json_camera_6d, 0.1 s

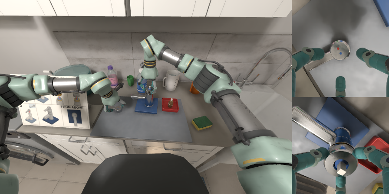R 21 -49 594, 0 74 67, 100 1 -2, 47, tips 0 -30 145, 27 17 146, -28 17 146. L -185 51 605, 2 46 89, 99 10 -8, 59, tips 0 37 147, 32 -19 146, -32 -18 147. Base. Head -1 42. Camera 529, 0 -74 -68
{"right": {"position": [0.021, -0.049, 0.594], "rotation": [0.020, -0.673, 0.739, 1.000, 0.011, -0.017], "gripper": 0.047, "thumb": [0.000, -0.030, 0.145], "index": [0.027, 0.017, 0.146], "middle": [-0.028, 0.017, 0.146]}, "left": {"position": [-0.185, 0.051, 0.605], "rotation": [0.127, -0.883, 0.453, 0.992, 0.104, -0.076], "gripper": 0.059, "thumb": [0.000, 0.037, 0.147], "index": [0.032, -0.019, 0.146], "middle": [-0.032, -0.018, 0.147]}, "base": [0.000, 0.000, 0.000], "head": [-0.016, 0.736]}

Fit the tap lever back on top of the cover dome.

{"right": {"position": [0.021, -0.047, 0.596], "rotation": [0.019, -0.673, 0.739, 1.000, 0.010, -0.016], "gripper": 0.032, "thumb": [0.000, -0.001, 0.131], "index": [-0.013, -0.004, 0.120], "middle": [0.012, -0.003, 0.120]}, "left": {"position": [-0.185, 0.051, 0.607], "rotation": [0.127, -0.870, 0.476, 0.992, 0.101, -0.079], "gripper": 0.058, "thumb": [0.000, 0.037, 0.147], "index": [0.031, -0.019, 0.146], "middle": [-0.033, -0.018, 0.147]}, "base": [0.000, 0.000, 0.000], "head": [-0.015, 0.736]}
